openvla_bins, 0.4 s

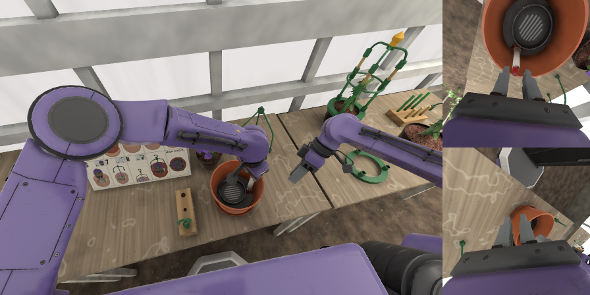R 250 101 616, -38 73 57, -48 37 -80, 19. L 110 90 628, 16 48 86, -58 -66 48, 30. Base. Head -10 54. Camera 742, 0 -59 -81

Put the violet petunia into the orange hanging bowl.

79 99 164 106 143 174 52 72 156 108 123 133 153 81 128 128 128 128 128
